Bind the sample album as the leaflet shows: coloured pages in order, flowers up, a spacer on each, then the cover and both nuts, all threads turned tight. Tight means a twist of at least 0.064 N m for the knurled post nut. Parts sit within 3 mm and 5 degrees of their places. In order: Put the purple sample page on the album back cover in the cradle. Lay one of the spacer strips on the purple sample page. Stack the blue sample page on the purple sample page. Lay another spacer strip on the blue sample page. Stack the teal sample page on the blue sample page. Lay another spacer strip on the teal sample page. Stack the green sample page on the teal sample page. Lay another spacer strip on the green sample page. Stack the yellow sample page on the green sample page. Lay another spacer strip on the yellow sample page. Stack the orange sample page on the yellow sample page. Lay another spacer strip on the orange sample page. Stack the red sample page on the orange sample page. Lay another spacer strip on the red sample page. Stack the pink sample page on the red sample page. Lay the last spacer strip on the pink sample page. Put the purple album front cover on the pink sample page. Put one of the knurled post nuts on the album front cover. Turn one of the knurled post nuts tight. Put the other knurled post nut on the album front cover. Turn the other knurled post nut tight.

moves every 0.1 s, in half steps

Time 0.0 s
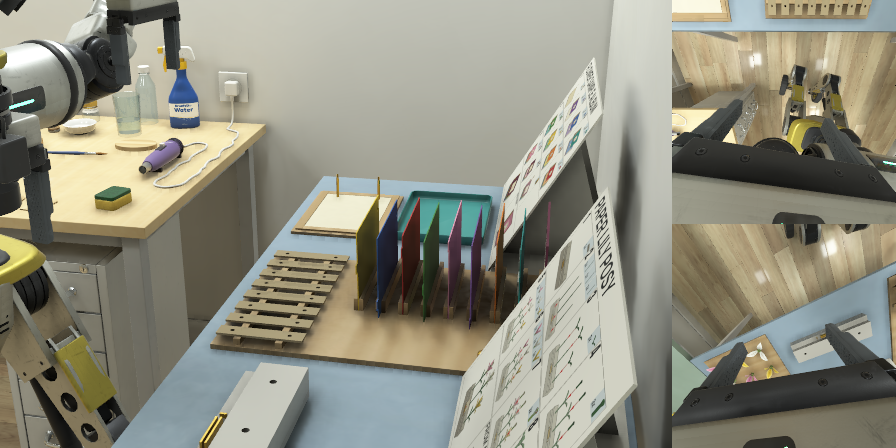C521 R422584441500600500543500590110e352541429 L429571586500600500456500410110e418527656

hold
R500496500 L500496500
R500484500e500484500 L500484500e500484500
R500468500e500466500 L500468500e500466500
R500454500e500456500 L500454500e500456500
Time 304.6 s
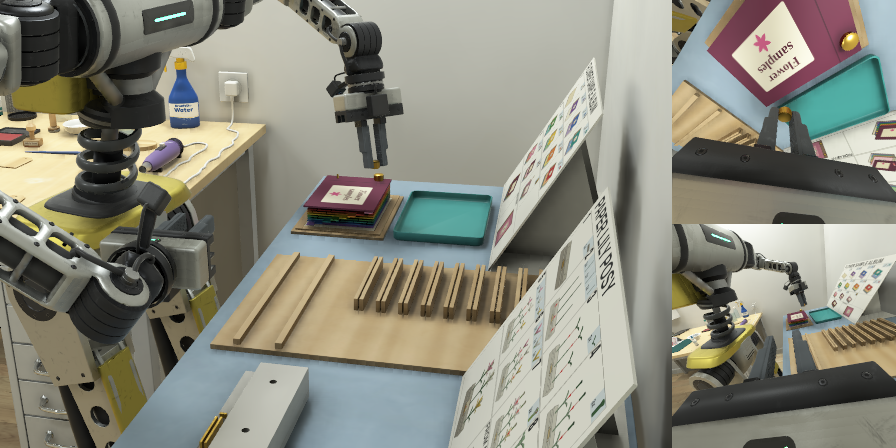C521 R459595496522500597597500478024e390551446 L515621629512597477589500545017e464544693

L446500599
L447502597
L449502596e398474485
L456506583e417484484
L466510565
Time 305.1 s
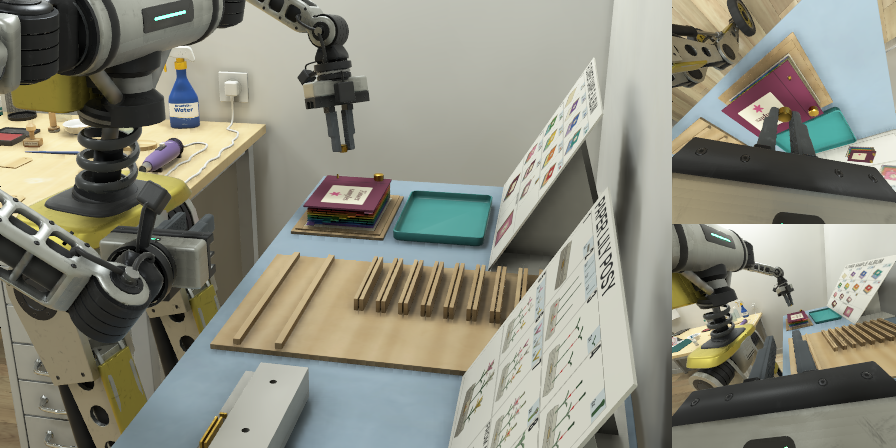C521 R459595496522500597597500478024e390551446 L501622654512596477589500546017e435537692

L480518537
L491520514
L500514503
hold
L500500500
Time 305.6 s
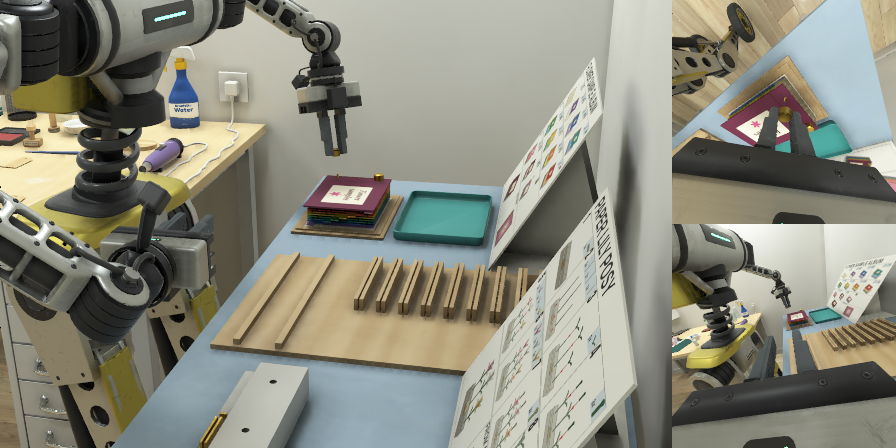C521 R459595496522500597597500478024e390551446 L499625659512597477589500546017e433536691

hold
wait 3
L501508499
L503516494
L506528492
L507536490
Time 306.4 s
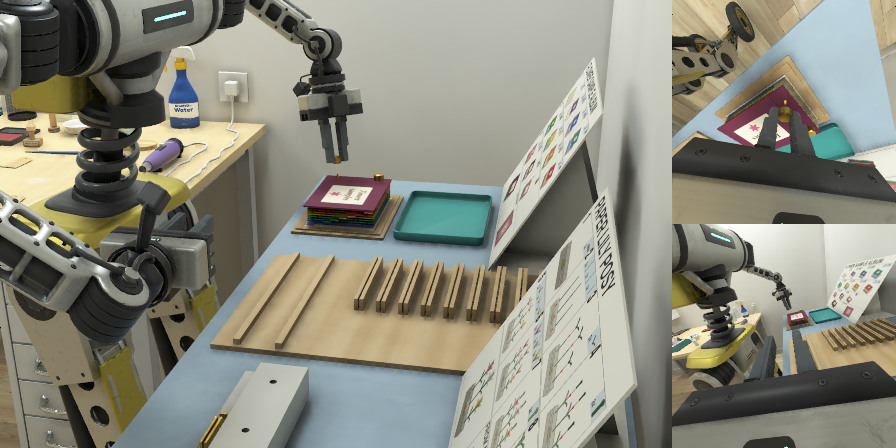C521 R459595496522500597597500478024e390551446 L500630658512597477589500545017e436537692

L504532493
L501522496e510510504
L500512500e504508501
L500510500e504506501
L500510500
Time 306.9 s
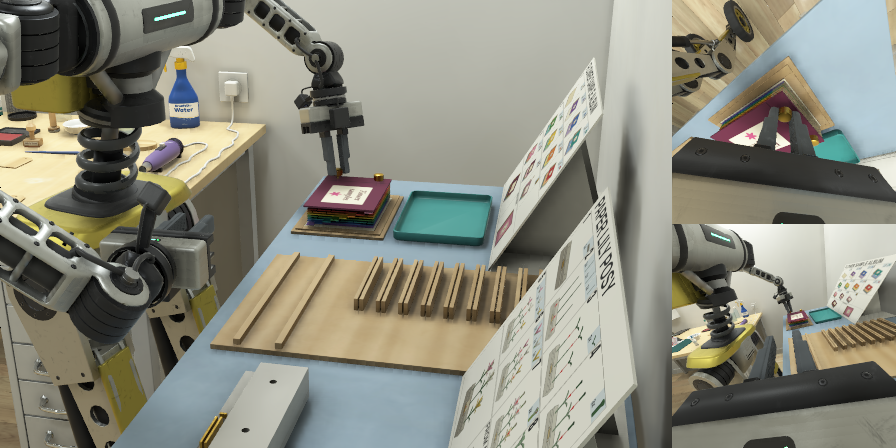C521 R459595496522500597597500478024e390551446 L500635657512597477589500546017e439540693

L500508500
hold
hold
L500502500500500500511
hold
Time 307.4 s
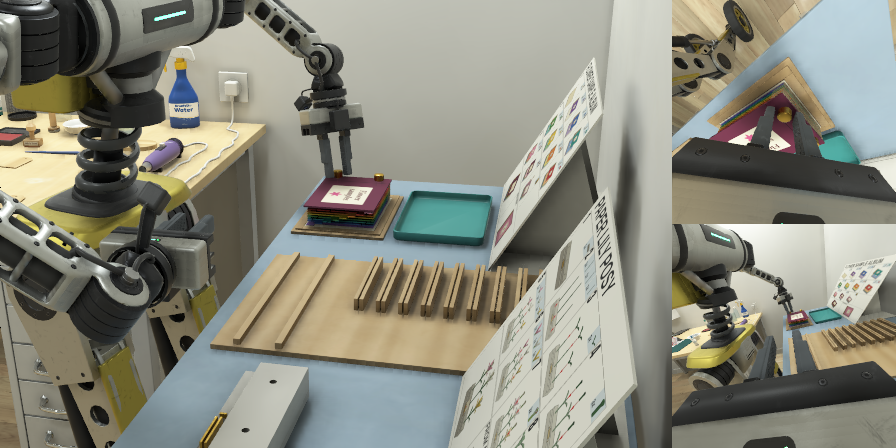C521 R459595496522500597597500478024e390551446 L500635657512597477589500546028e440540693

hold
hold
L500500500501500501500
L499498501513500507500
L497498503524500513500
L497500506531500517500
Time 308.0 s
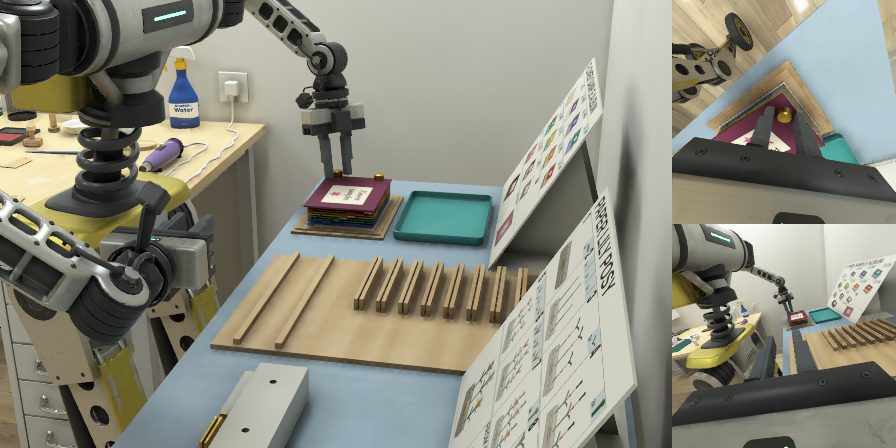C521 R459595496522500597597500478024e390551446 L500635657507599486589500546028e444539694

L497502506530494516500
L499500504518458510500e527514502
L499500501507422504500
L500500500501402501500
L500500500500398500500e484520501
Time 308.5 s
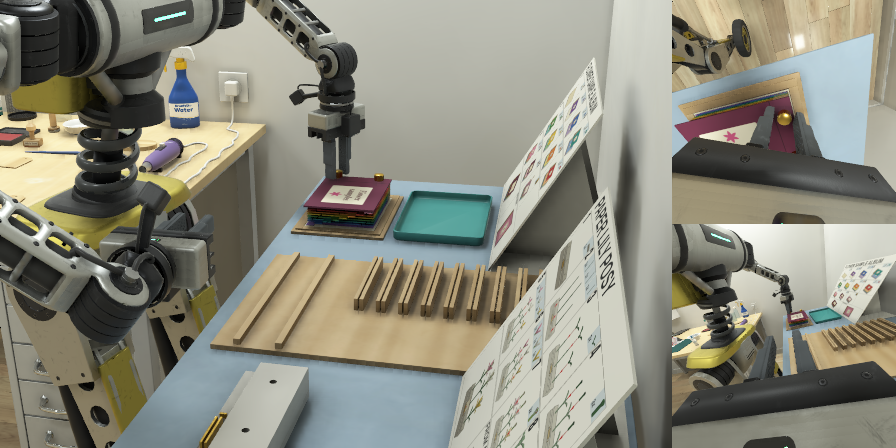C521 R459595496522500597597500478024e390551446 L499635658500600500558500581028e451542694

L500500500501400499500
L500500500501400499500
L499500499500400500500e484518499
L500500500499398499500
L500500500499398499500e483522497
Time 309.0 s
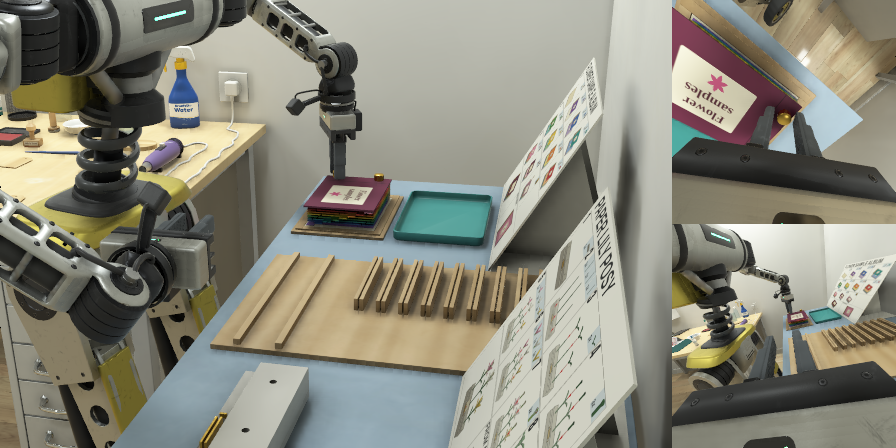C521 R459595496522500597597500478024e390551446 L499635658500600500470500595028e446547694

L500500500500400500500
L500500500500400500500e486522497
L500500500500400500500e486530494
L500500500500400500500
L500500500500400500500e486526494
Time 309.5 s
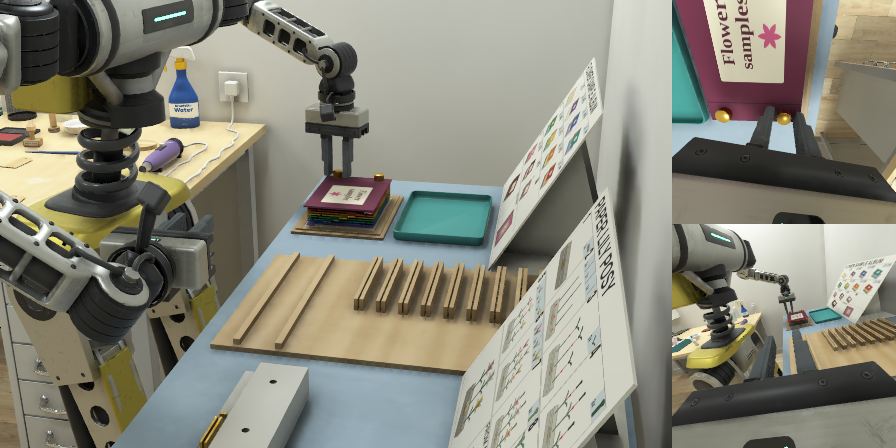C521 R459595496522500597597500478024e390551446 L499635658500600500406500533028e442553693

L500500500500400500500
L500500500500406500500e487528493
L500500500501440501500
hold
L500500500500498500500
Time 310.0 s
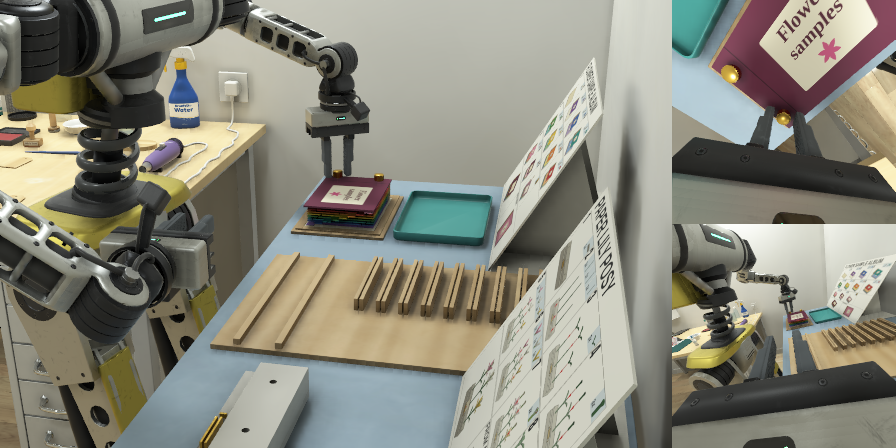C521 R459595496522500597597500478024e390551446 L499635658500600500405500470028e440558692

hold
L500500500500500500472
L500502500
hold
hold
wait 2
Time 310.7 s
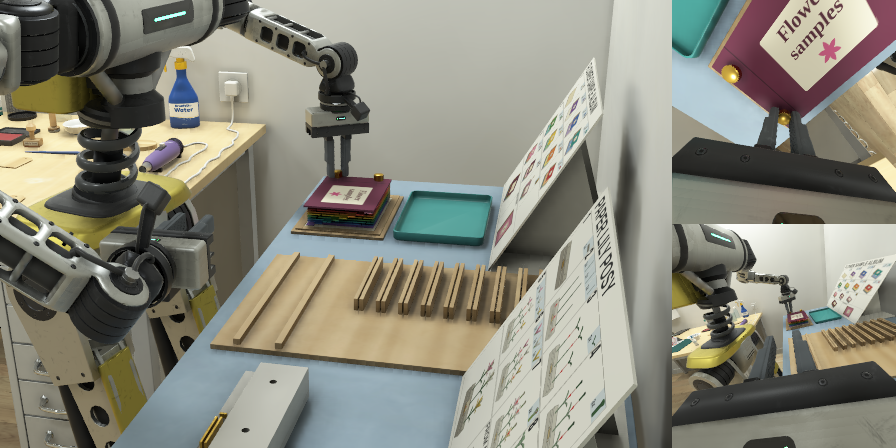C521 R459595496522500597597500478024e390551446 L499635658500600500405500470017e440558692

L500502500500508500500
L500502500500544500500e506490503
L500502500500584500500
L500502500500606500500e517472506
L500502500500610500500
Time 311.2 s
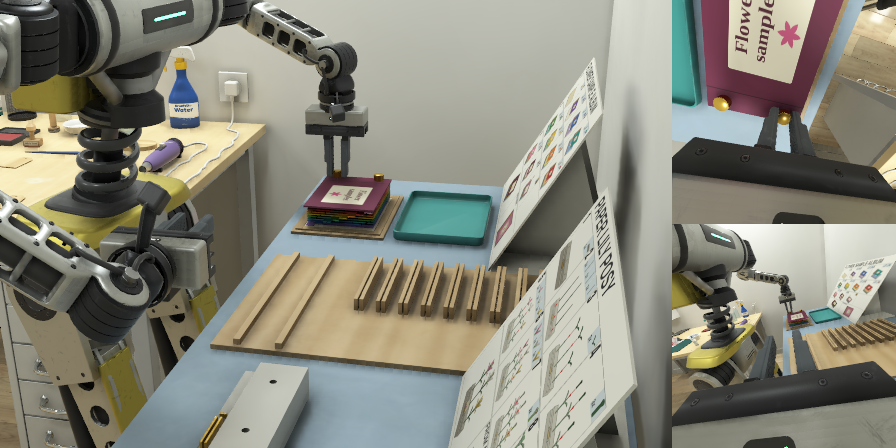C521 R459595496522500597597500478024e390551446 L499635658500600500405500530017e442554693

L500502500500610500500e518472504
L500502500500610500500
L500502500500610500500e518478502
L500502500500610500500
L500502500499608501500e514480503
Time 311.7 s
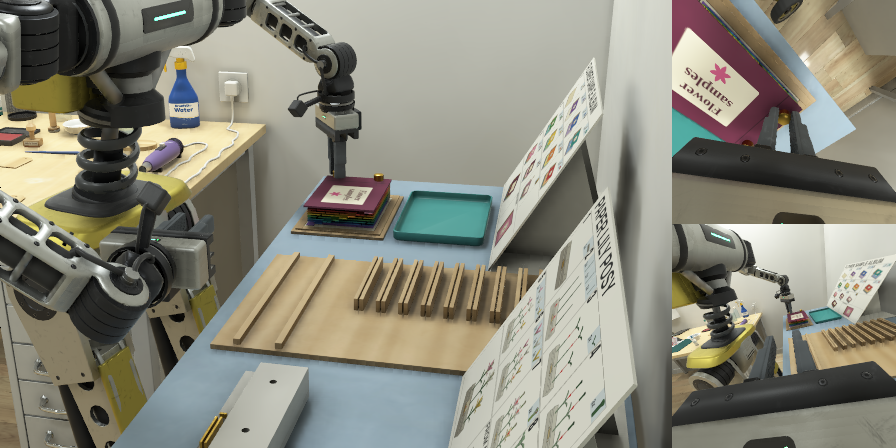C521 R459595496522500597597500478024e390551446 L499635658500600500475500597017e446547694

L500502500500608503500
L500502500500610500500e517480500
L501502499500610500500
L501502499500608500500e514486500
L501502499500608500500
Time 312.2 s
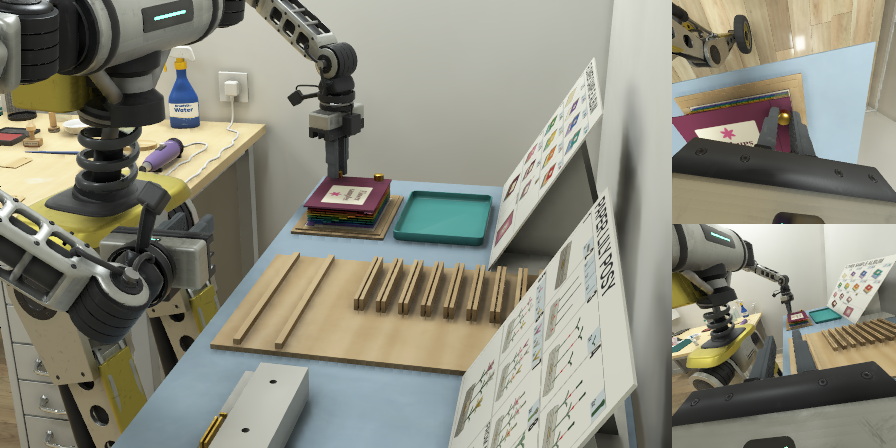C521 R459595496522500597597500478024e390550446 L499635658500600500567500574017e450542694

L501502499499608501500e511488500
L501502499499608501500
L501502499500610500500
L501502499500610500500e513488499
L501502499499608501500
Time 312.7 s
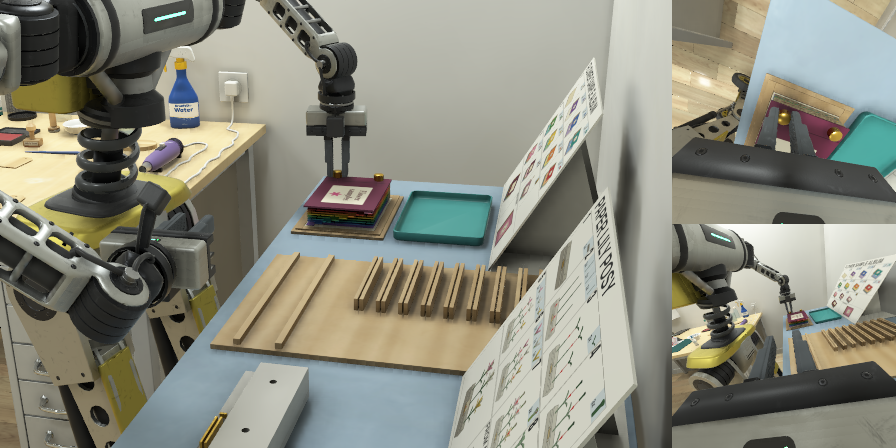C521 R459595496522500597597500478024e390551446 L499635658500600500599500483017e454538694

L500502500499608501500
L500502500500608500500e514486497
L499502499500608500500
L499502499499608501500e514488497
L499502499500610503500
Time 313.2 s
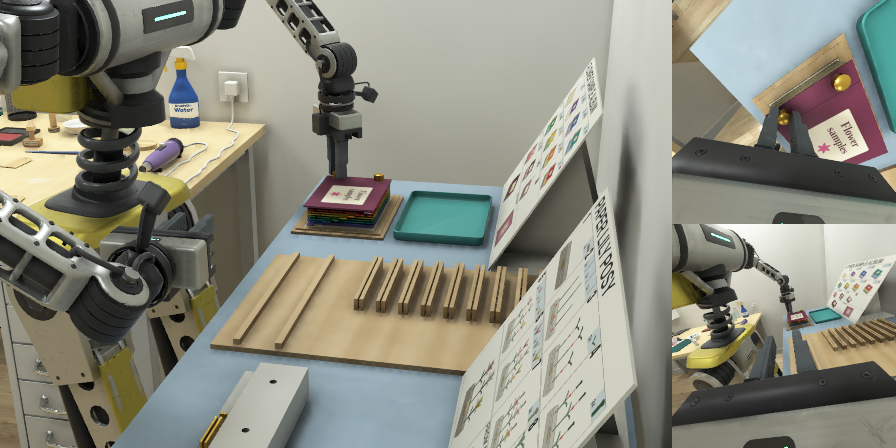C521 R459595496522500597597500478024e390551446 L499636658500600500539500408017e457534693

L500502500501610501500e508492500
L500502500500600500500
L500502500500564500500
hold
hold
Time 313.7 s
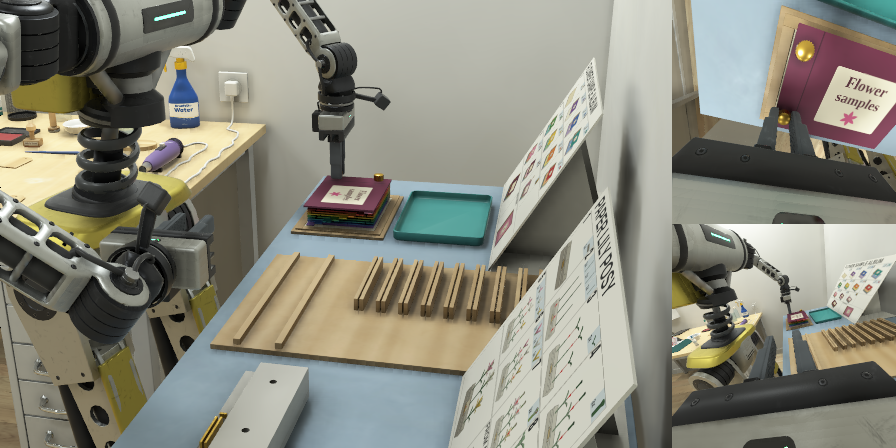C521 R459595496522500597597500478024e390551446 L499636658500600500481500402017e459532693

hold
L500502500500500500511
hold
L500500500
hold
L500498500500474500500
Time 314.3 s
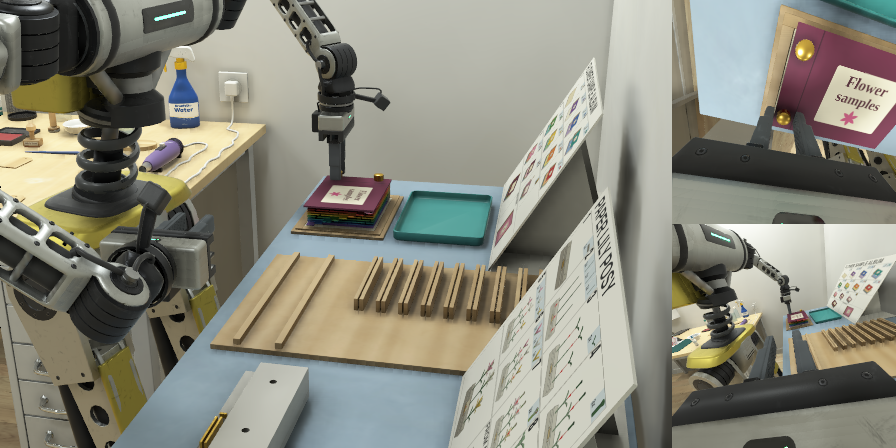C521 R459595496522500597597500478024e390551446 L499636658500600500481500402028e459532693

L500500500500432500500
L500500500500402500500e489514503
L501500501500392500500
L501500501500390500500
L499500501500392500500e487514501
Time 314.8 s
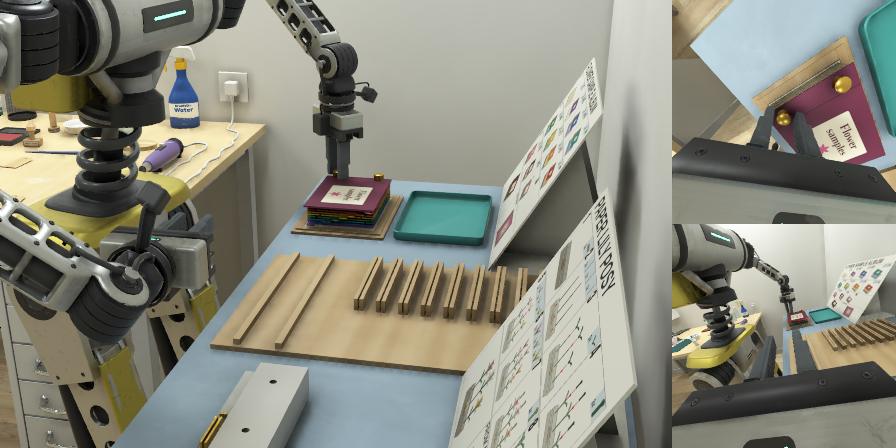C521 R459595496522500597597500478024e390551446 L499636658500600500559500419028e457534693

L500500500500392500500
L499500499500390500500e486516503
L500500500501390499500
L500500500501392499500
L500500500500392500500e487516501
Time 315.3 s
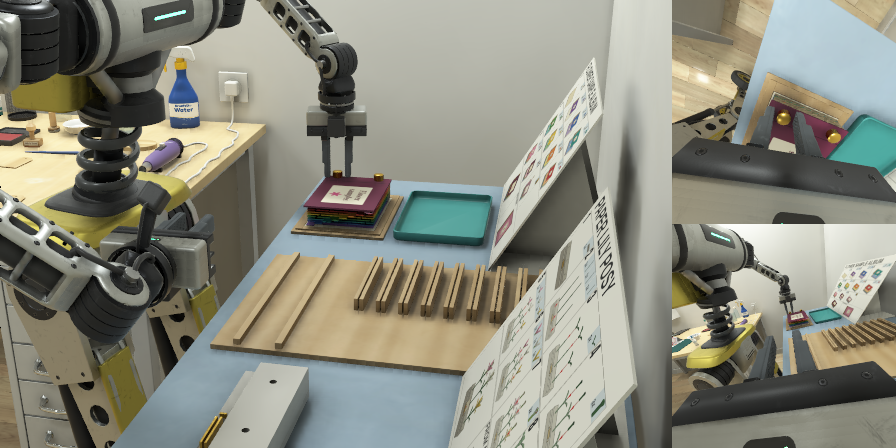C521 R459595496522500597597500478024e390550446 L499636658500600500600500506028e454538694

L500500500500392500500
L500500500500390500500e484520501
L499500499500390500500
L500500500501392499500e484518501
L500500500501392499500
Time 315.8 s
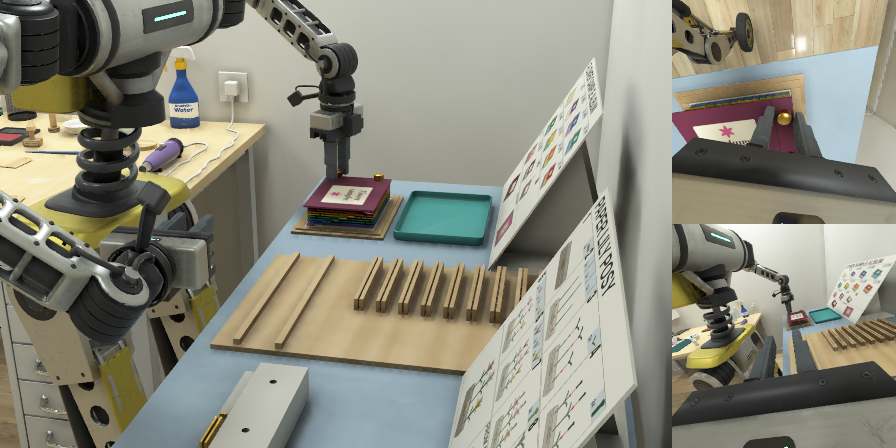C521 R459595496522500597597500478024e390551446 L499636658500600500548500588028e450543694

L500500500500390500500e484520501
L500500500500390500500
L500502500500392500500e484522499
L500500500501392499500
L500500500501390499500e483526497
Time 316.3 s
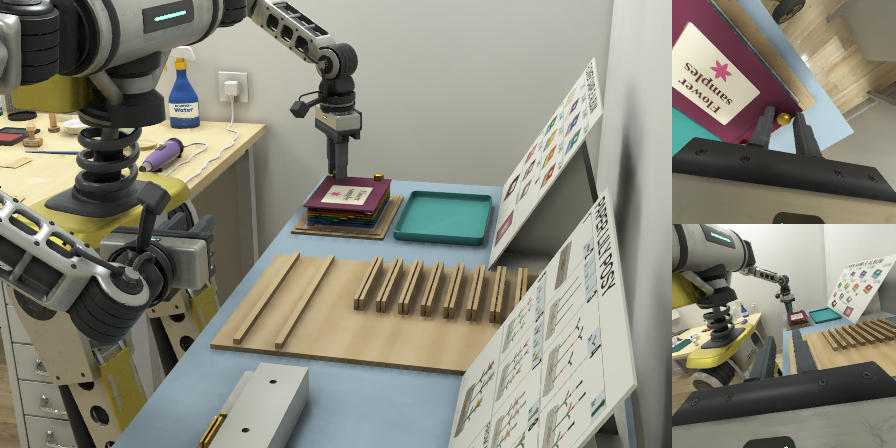C521 R459595496522500597597500478024e390551446 L499636658500600500452500588028e446548694

L500500500500392500500
L500500500500392500500e482530496
L500500500500390500500
L500500500500390500500
L499500501500392500500e483532491
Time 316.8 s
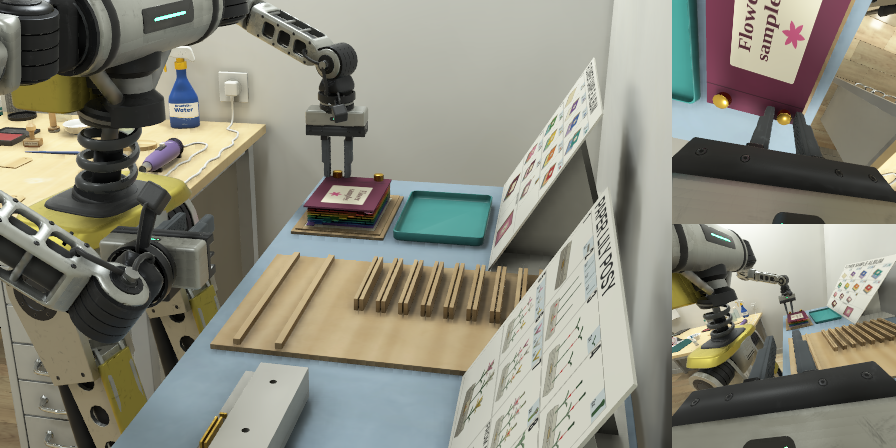C521 R459595496522500597597500478024e390551446 L499636658500600500400500506028e442555693

L500500500500416500500
L500500500500458500500
hold
hold
L500500500500500500472
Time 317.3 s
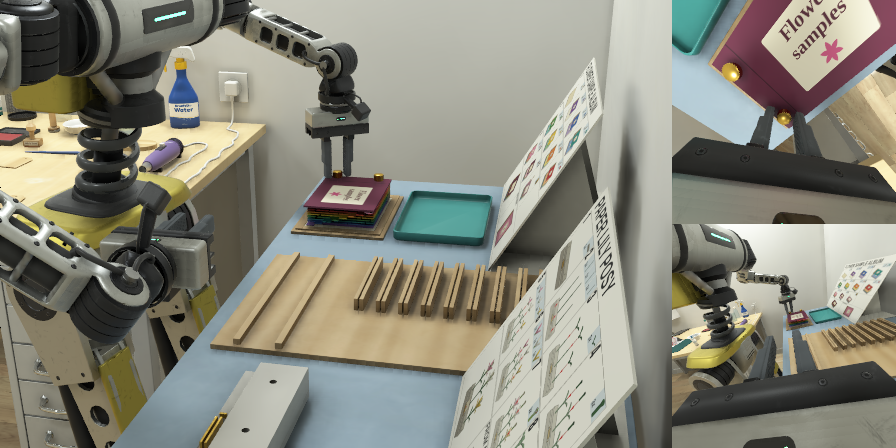C521 R459595496522500597597500478024e390551446 L499636658500600500405500468028e439558692

L500502500
hold
hold
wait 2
L500502500500508500500
L500502500500544500500
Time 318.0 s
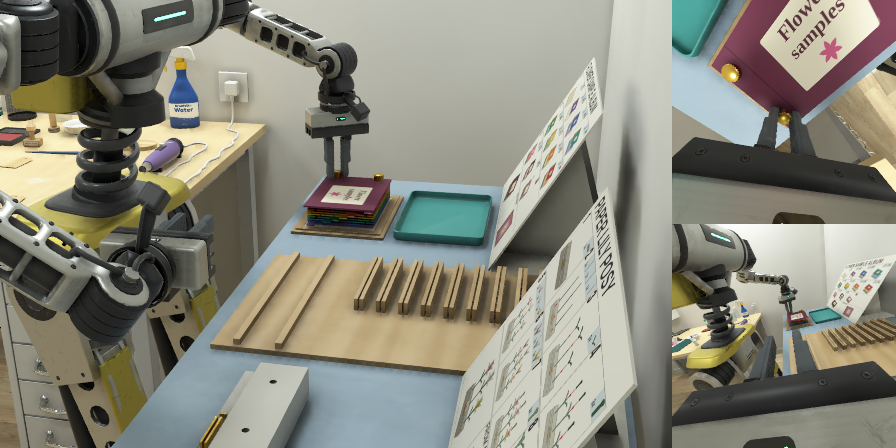C521 R459595496522500597597500478024e390551446 L499636658500600500404500473017e440558692

L500502500500584500500e514476506
L500502500500606500500
L500502500500610500500e517472506
L500502500500610500500
L500502500500610500500e516474504
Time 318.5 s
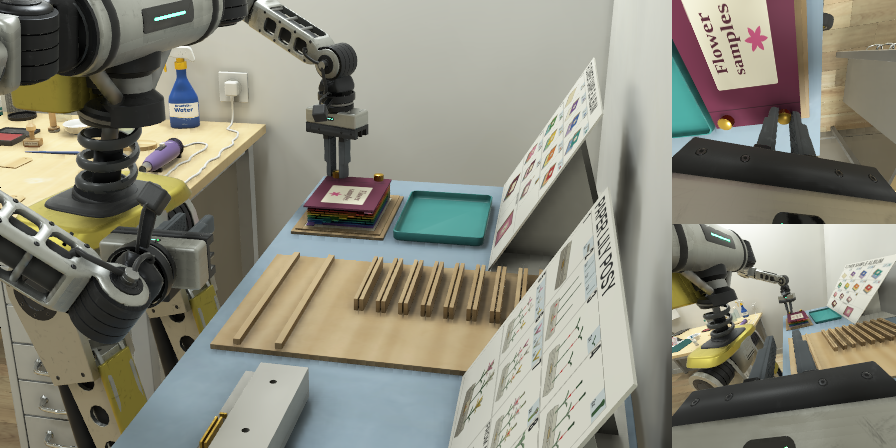C521 R459595496522500597597500478024e390551446 L499636658500600500423500563017e444551694

L500502500500610500500
L500502500500608500500e516480501
L500502500500608500500
L500502500500610500500e514482500
L499502501501610501500
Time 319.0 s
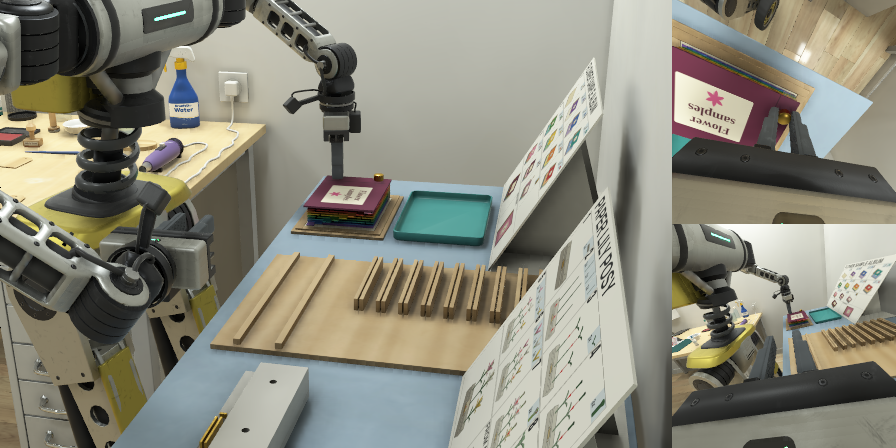C521 R459595496522500597597500478024e390551446 L499636658501600500512500599017e448545694

L499502501501608501500e513482501
L499502501500608503500
L499502501499608501500e511484500
L499502501500608500500
L500502500500608500500
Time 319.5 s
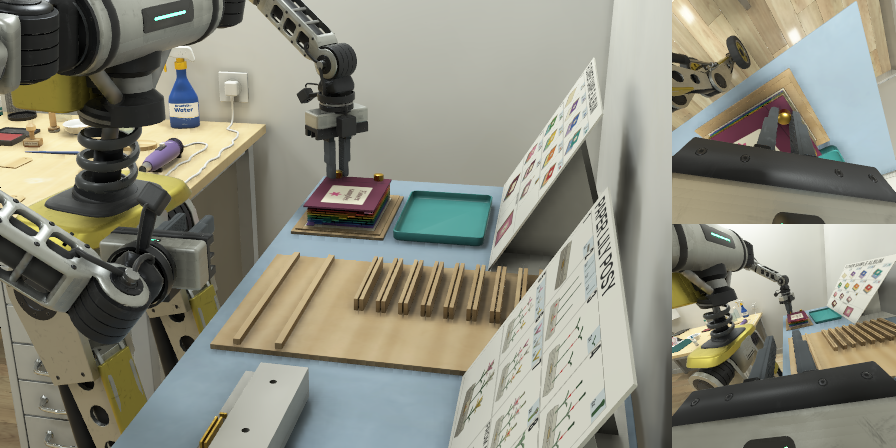C521 R459595496522500597597500478024e390551446 L499636658500600500590500544017e451540694

L500502500501608501500e514486500
L500502500500608500500
L501502501500610500500e508486500
L501502501500610500500
L501502501501608501500e513492499
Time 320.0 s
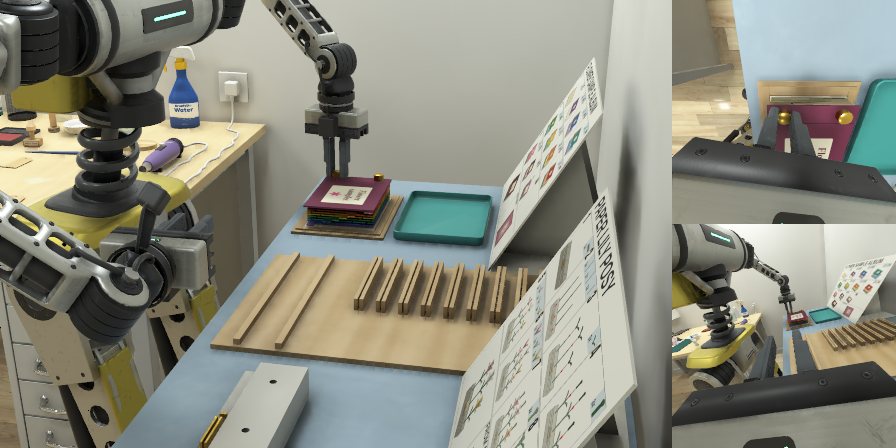C521 R459595496522500597597500478024e390551446 L499636658500600500585500448017e455536694

L501502501501608501500
L501502501500608500500
L501500501500608500500e511488497
L501500501500608500500
L501500501500602500500
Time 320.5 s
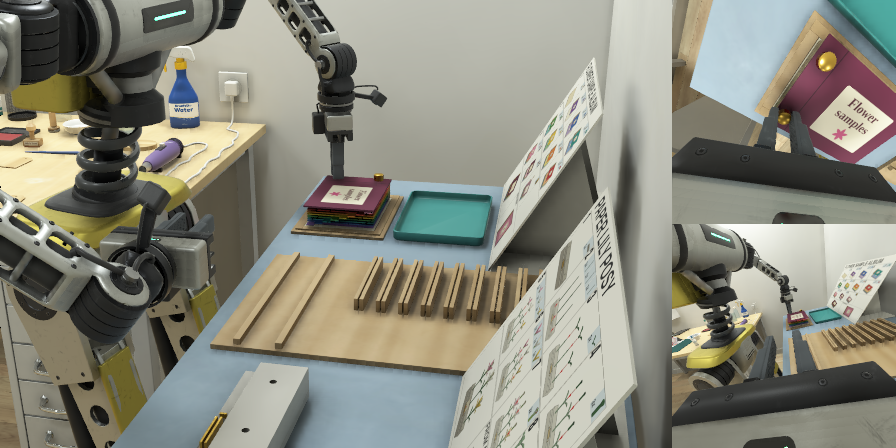C521 R459595496522500597597500478024e390550446 L499636658500600500503500400017e458533693

L500500500500564500500
L500500500500524500500e501502499
hold
hold
L500500500500500500511
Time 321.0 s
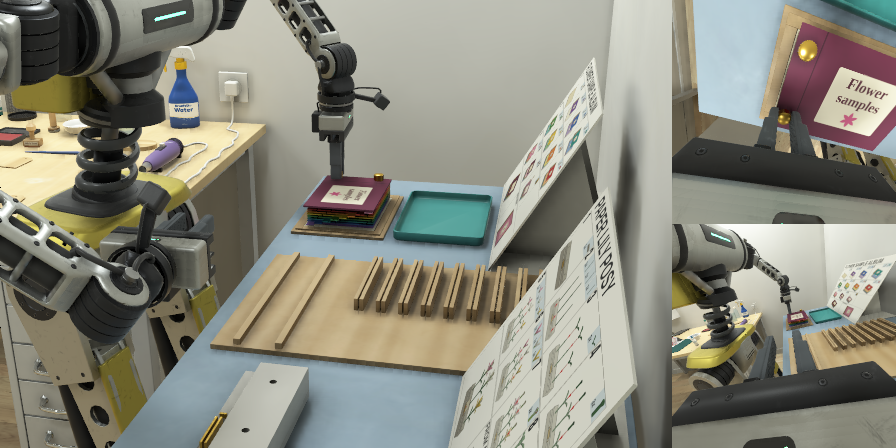C521 R459595496522500597597500478024e390551446 L499636658500600500484500401017e459532693

hold
hold
hold
L500500500500492500500
L500500500500456500500
L500500500500416500500e493512501
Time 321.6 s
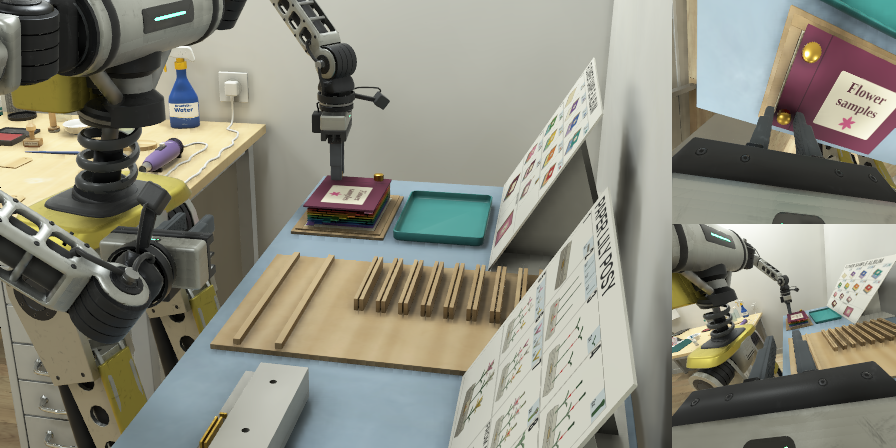C521 R459595496522500597597500478024e390551446 L499636658500600500497500400028e459532693

L500500500500396500500
L500502500500392500500e489516503
L500502500500390500500
L500500500500390500500
L500500500500392500500e486516503
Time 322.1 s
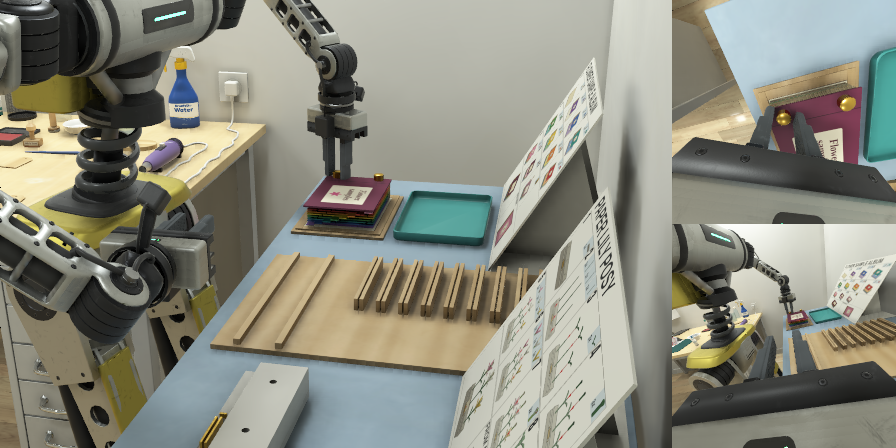C521 R459595496522500597597500478024e390551446 L499636658500600500582500442028e456535694

L500500500500392500500
L500500500500392500500
L500500500500392500500e487516501
L500500500501392499500
L500500500501392499500
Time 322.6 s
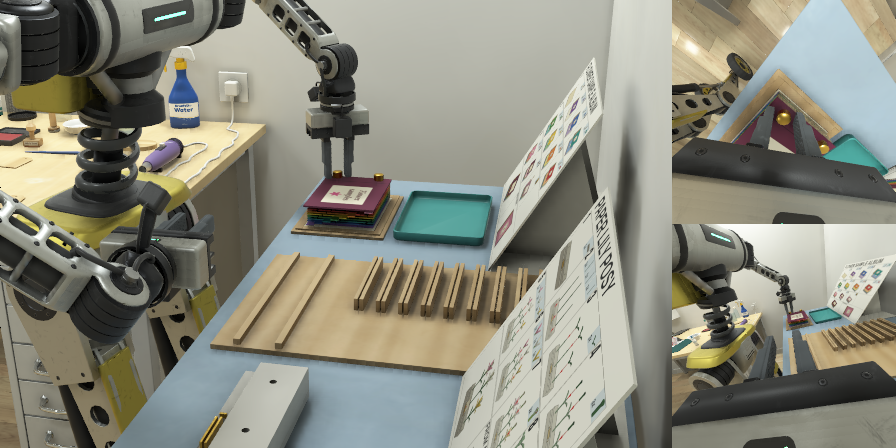C521 R459595496522500597597500478024e390551446 L499636658500600500593500537028e452539694

L500500500500392500500e487514501
L501500499500392500500
L500500500500392500500e484518501
L500500500501392499500
L500500500501390499500e482522501
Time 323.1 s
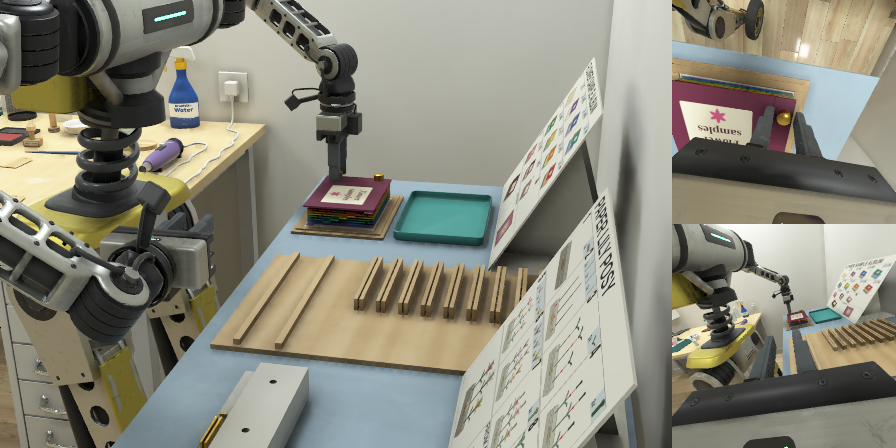C521 R459595496522500597597500478024e390551446 L499636658500600500519500598028e449544694

L500500500500392500500
L500500500500392500500e482524498
L500500500500392500500
L500500500500392500500e482522498
L500500500500392500500
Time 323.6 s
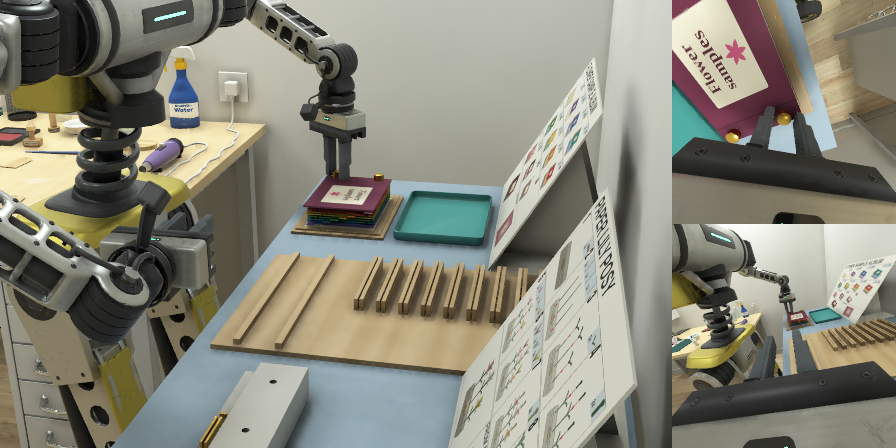C521 R459595496522500597597500478024e390551446 L499636658500600500428500569028e445550694

L500500500501390499500e482528496
L500500500501392499500
L500500500500392500500e482534493
L500500500500398500500
L500500500500436500500
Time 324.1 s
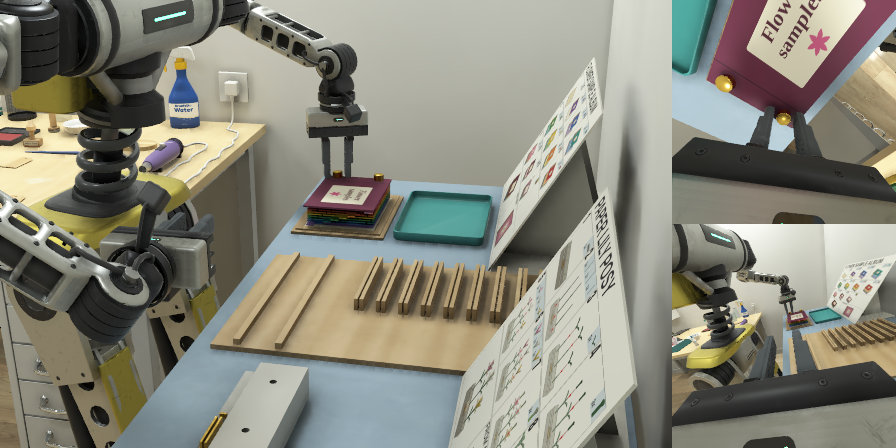C521 R459595496522500597597500478024e390551446 L499636658500600500402500478028e440557692

L499500499500476500500
hold
L500500500
L500500500500502500472
hold
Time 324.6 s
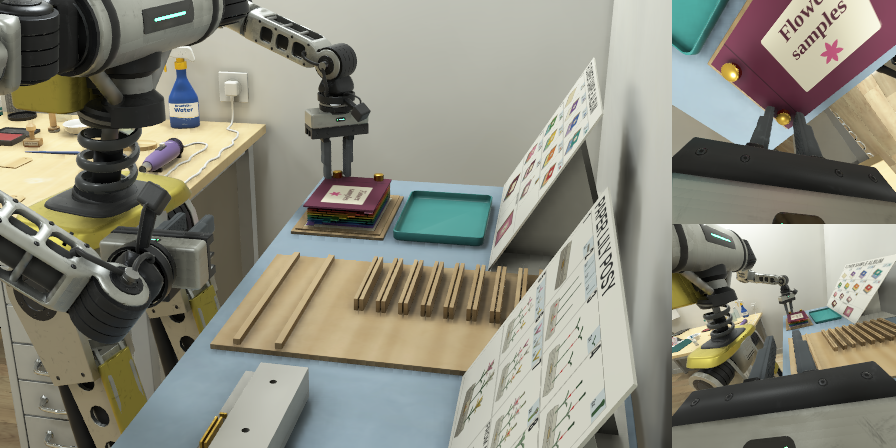C521 R459595496522500597597500478024e390551446 L499636658500600500405500468017e440558692

L500502500
hold
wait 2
L500502500500506500500
L500502500500544500500e507492501
L500502500500586500500
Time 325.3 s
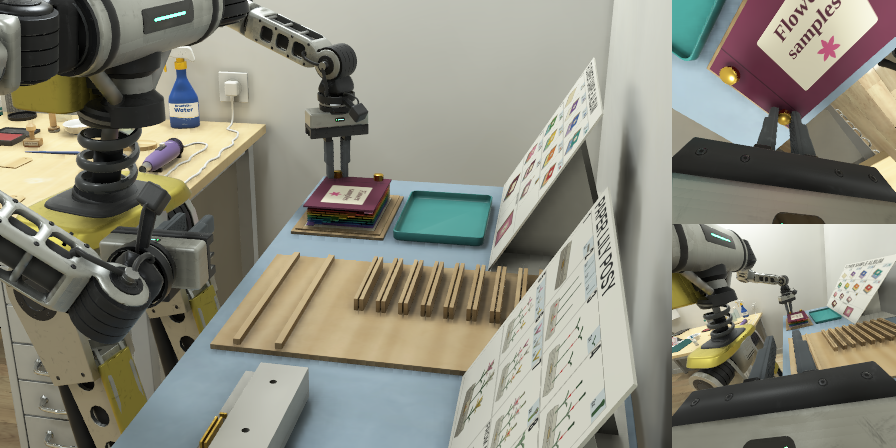C521 R459595496522500597597500478024e390551446 L499636658500600500402500480017e440557692

L500502500500606500500e517472506
L500502500500608500500
L500502500500610500500e518472504
L500502500500610500500
L500502500501610501500e517480503
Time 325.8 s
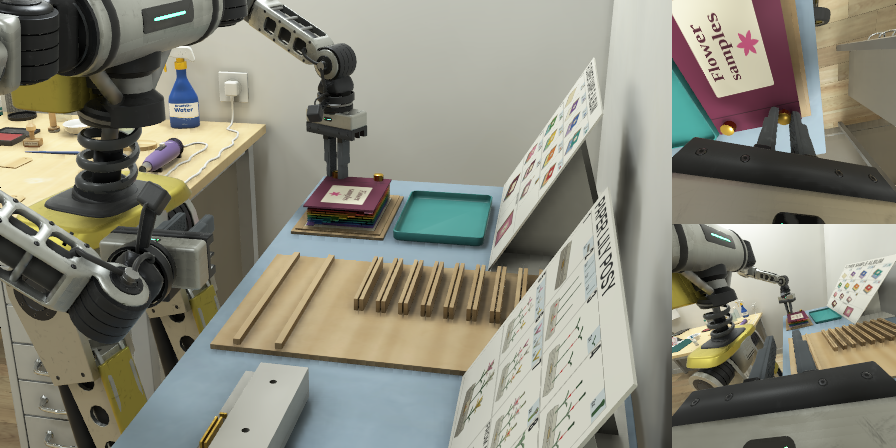C521 R459595496522500597597500478024e390551446 L499636658501600500429500571017e445549694

L500502500501608501500
L500502500499608501500
L500502500499610501500e516478501
L500500500500610500500
L500500500500608500500e511484500
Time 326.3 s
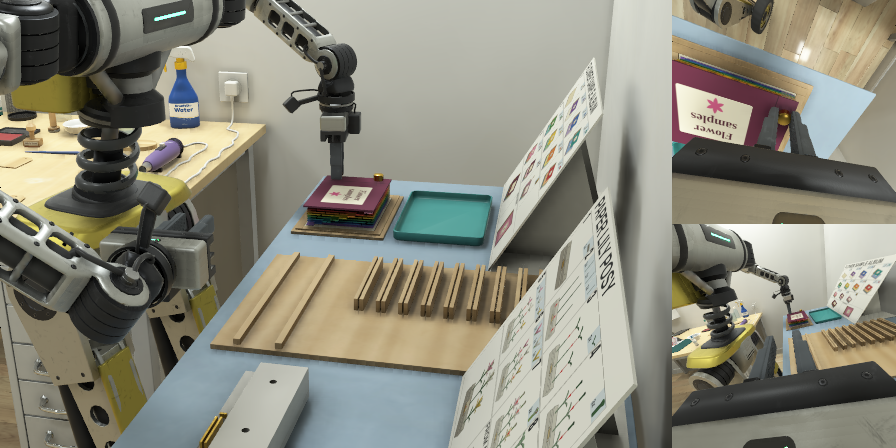C521 R459595496522500597597500478024e390551446 L499636658500600500522500598017e449543694

L500500500500608500500
L500500500500608500500e516482499
L500500500501610501500
L500500500501610501500e511488500
L500500500500608500500
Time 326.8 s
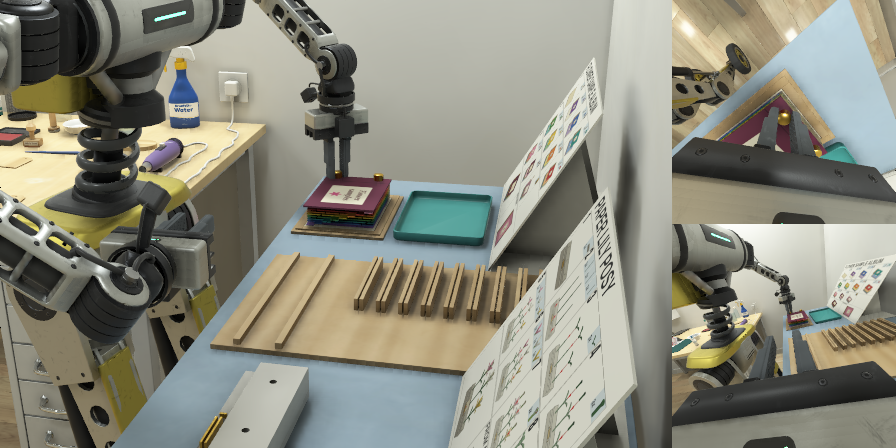C521 R459595496522500597597500478024e390551446 L499636658500600500594500534017e453539694

L500500500500608500500
L500500500500608500500e514484497
L500500500499608501500
L500500500500608503500e513490499
L500500500501608501500
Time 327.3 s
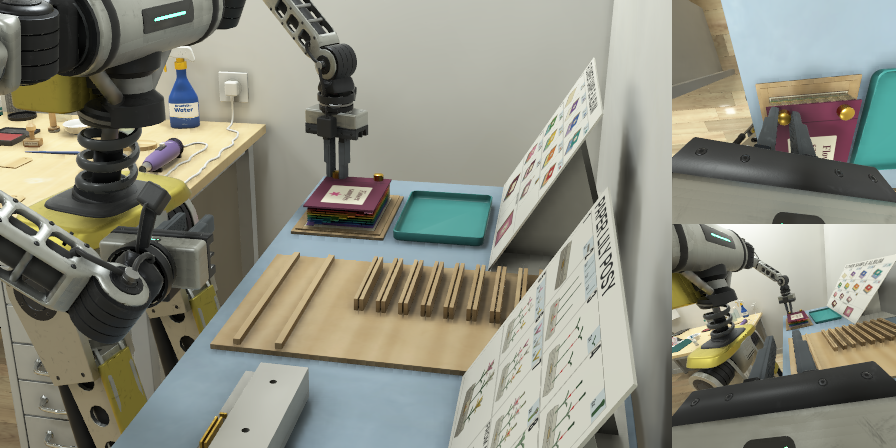C521 R459595496522500597597500478024e390551446 L499636658500600500580500440017e456535694

L500500500500608500500e511490497
L500500500500610500500
L500500500500610500500e508494497
L500500500500602500500
L500500500500564500500
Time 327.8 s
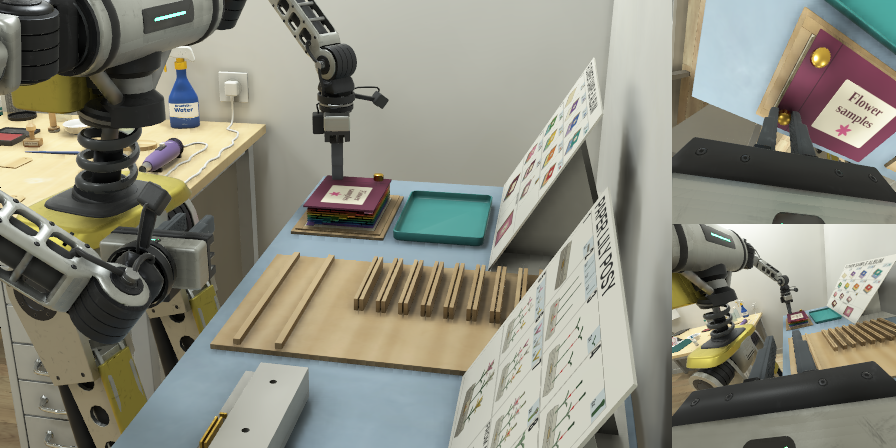C521 R459595496522500597597500478024e390551446 L499636658500600500494500400017e458532693

hold
hold
hold
L500500500500500500511
hold
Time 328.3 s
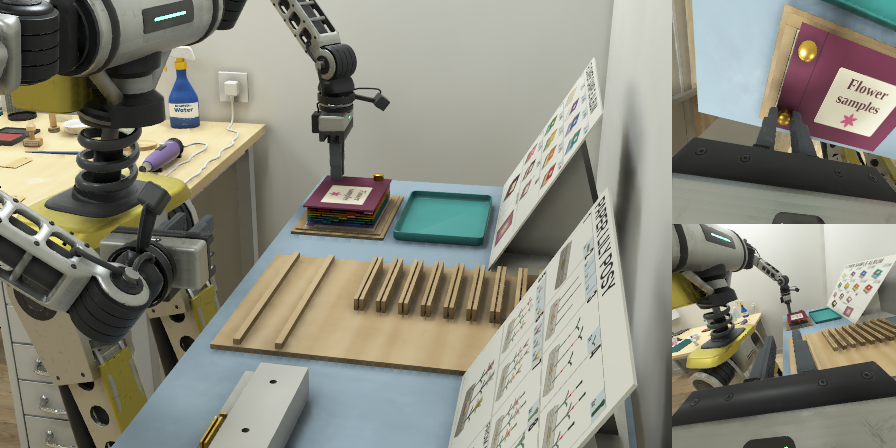C521 R459595496522500597597500478024e390551446 L499636658500600500484500401028e459532693

hold
hold
L500500500500476500500
L500500500500434500500
L500500500500404500500e489512503
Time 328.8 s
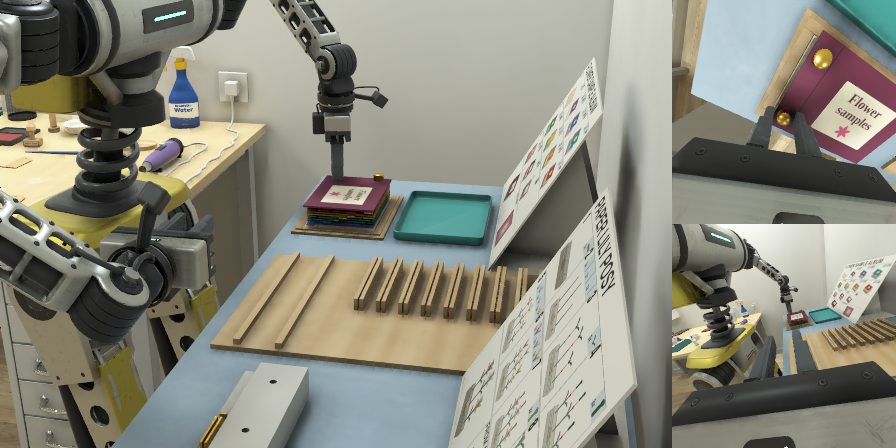C521 R459595496522500597597500478024e390551446 L499636658500600500515500401028e459532693

L500500500500392500500
L500500500500392500500
L500500500500392500500e489514503
L500500500500392500500
L500500500500392500500e486516503
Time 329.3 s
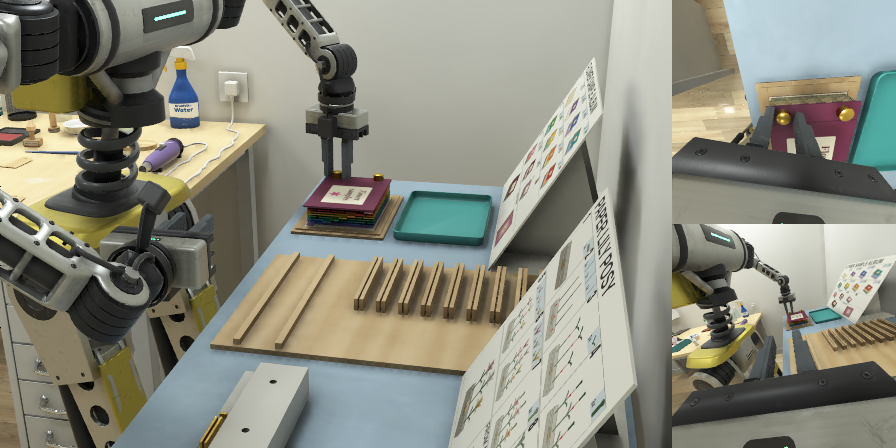C521 R459595496522500597597500478024e390551446 L499636658500600500591500459028e456536694

L500500500500392500500
L500500500501392499500
L500500500501392499500e487518501
L500500500500392500500
L501500501499390499500
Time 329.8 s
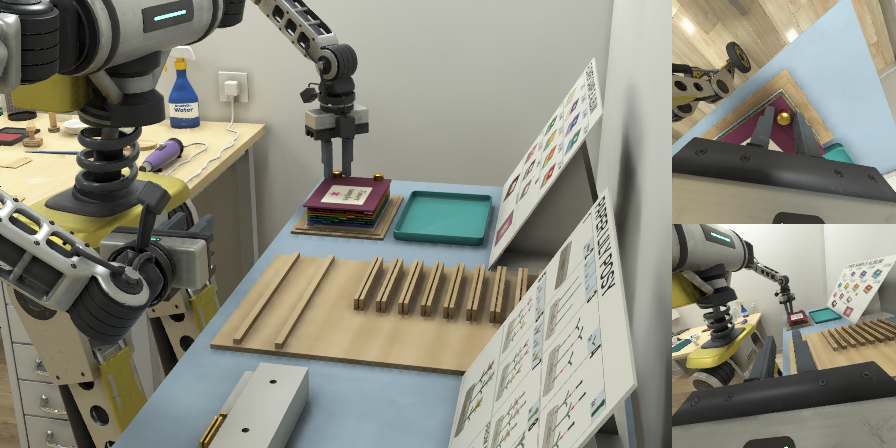C521 R459595496522500597597500478024e390550446 L499636658500600500584500554028e452540694

L500500500500390500500e484518501
L500500500500392500500
L500500500501392499500
L500500500501392499500e484518501
L500500500500392500500
